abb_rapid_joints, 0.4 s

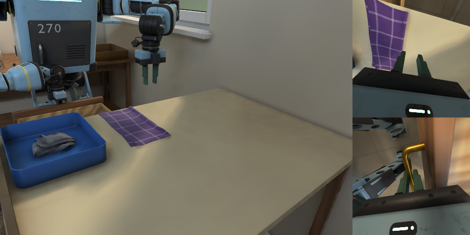R joints 49 25 -104 124 24 -92 14, 126 -62 708, -1 1 -100, 100 2 -1, 12. L joints 108 36 -98 89 90 -82 -127, 535 200 947, -1 0 -100, -1 100 0, 31. Torso joints 466. Base. Camera 1366 -308 1246, -71 56 -42, 59 80 5
T_ROB_R: MoveAbsJ [49.3,24.6,-103.9,123.6,24.4,-91.9,13.6], vmax, fine, tool0;
T_ROB_R: g_MoveTo 11.9;
T_ROB_L: MoveAbsJ [108.2,36.1,-97.8,88.9,89.9,-82.1,-126.8], vmax, fine, tool0;
T_ROB_L: g_MoveTo 30.6;
Set_torso [466.3];
Set_base [0.0,0.0,0.0];

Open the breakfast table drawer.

T_ROB_R: MoveAbsJ [49.2,24.6,-103.6,123.9,24.5,-92.3,14.0], vmax, fine, tool0;
T_ROB_R: g_MoveTo 37.9;
T_ROB_L: MoveAbsJ [105.9,34.8,-96.4,85.2,90.6,-80.6,-114.0], vmax, fine, tool0;
T_ROB_L: g_MoveTo 36.6;
Set_base [-0.2,-0.1,0.0];
